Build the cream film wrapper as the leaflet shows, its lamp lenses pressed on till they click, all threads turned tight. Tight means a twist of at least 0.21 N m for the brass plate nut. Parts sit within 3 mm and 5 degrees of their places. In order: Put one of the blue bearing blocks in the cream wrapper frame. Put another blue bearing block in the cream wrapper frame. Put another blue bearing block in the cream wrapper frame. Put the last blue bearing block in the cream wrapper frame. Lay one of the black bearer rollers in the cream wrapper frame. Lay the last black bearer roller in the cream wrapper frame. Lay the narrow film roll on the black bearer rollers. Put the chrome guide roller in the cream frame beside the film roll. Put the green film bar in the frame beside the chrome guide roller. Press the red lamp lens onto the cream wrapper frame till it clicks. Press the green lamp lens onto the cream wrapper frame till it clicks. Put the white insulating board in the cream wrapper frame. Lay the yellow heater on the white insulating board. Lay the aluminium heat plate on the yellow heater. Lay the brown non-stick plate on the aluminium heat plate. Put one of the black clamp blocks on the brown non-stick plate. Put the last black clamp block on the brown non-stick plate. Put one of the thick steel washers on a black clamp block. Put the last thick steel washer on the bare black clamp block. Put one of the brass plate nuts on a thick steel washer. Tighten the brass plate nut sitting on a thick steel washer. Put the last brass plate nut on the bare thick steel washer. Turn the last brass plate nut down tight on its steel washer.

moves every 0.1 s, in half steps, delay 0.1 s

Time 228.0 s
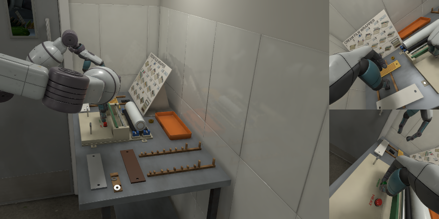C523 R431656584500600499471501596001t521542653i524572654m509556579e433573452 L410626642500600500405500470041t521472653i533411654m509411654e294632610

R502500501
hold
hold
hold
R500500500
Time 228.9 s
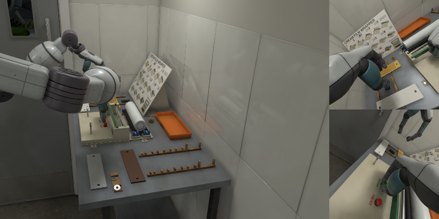C523 R431656584500600499470501596001t521542653i524572654m509556579e433573452 L410626643500600500405500470041t521472653i533411654m509411654e294632610

R500500500
hold
hold
hold
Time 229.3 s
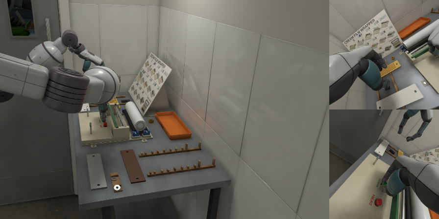C523 R431656584500600499470501596001t521542653i524572654m509556579e433573452 L410626643500600500405500470041t521472653i533411654m509411654e294632610

Rt502510497i502491497
R502502501t500502499i500498499
Rt500499500i500501500
R502502501
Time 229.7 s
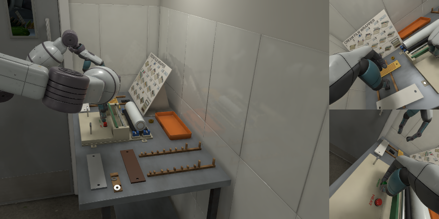C523 R431656584500600499471501596002t521542653i525572654m509556579e433573452 L410626642500600500405500470041t521472653i533411654m509411654e294632610

Rt500499500i500501500
hold
Rt500497500i499504500
Rt500495500i499507500m500498504
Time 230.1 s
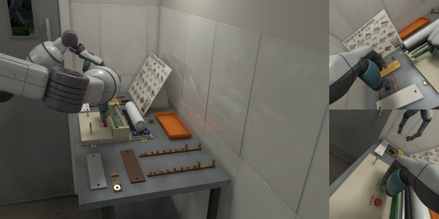C523 R431656584500600499471501596005t521540653i524574654m509556579e433573452 L410626642500600500405500470041t521472653i533411654m509411654e294632610

Rt500495500i498508500m500499504
Rt500497500i498507501m500499509
Ri499505501m500501506
R500502500i499504501m500500504
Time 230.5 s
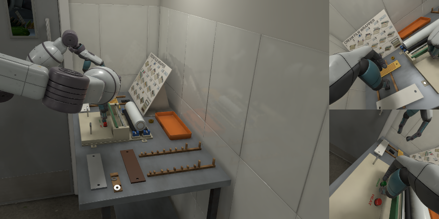C523 R432656584500600499471501596013t521535653i523581654m509554584e433573452 L410626642500600500405499470041t521472653i533411654m509411654e294632610

R500500500m500500503
R500494500t500501500i499502500m500500503
R502484501
R504476500i500497500m500500503
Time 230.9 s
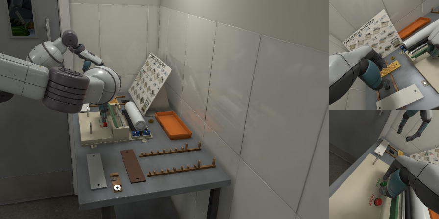C523 R431655584500600499470501596015t521535653i522585655m509554590e433573452 L410626642500600500405499470041t521472653i533411654m509411654e294632610

R505476499502500501500
R503480499i500497500
R501486498500500500500
Ri500499500
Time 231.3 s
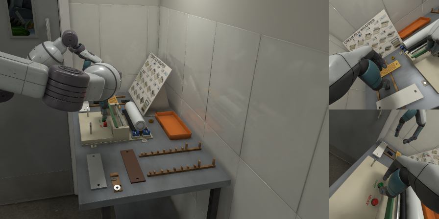C523 R432651584500600500470500596013t521535653i523582655m509554592e434571451 L410626642500600500405499470041t521472653i533411654m509411654e294632610

hold
Ri500498500
Rt501503500i501495500
Rt501504500i501494500
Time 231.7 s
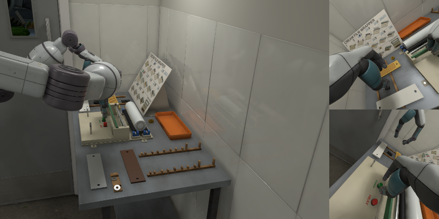C523 R432650584500600500470500596012t521535653i523581655m509554592e434570451 L410626643500600500405499470041t521472653i533411654m509411654e294632610

Rt501504500i501494500
Rt500504500i501494500
Rt500504500i501494500
Rt500504500i501494500
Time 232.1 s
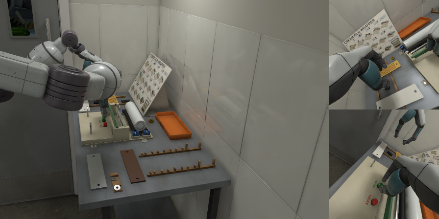C523 R432650584500600500470500596004t522540653i524574655m509554593e434570451 L410626642500600500405499470041t521472653i533411654m509411654e294632610

Rt500504500i501494500
Rt499504500i500495500
Rt500504500
Rt500504500
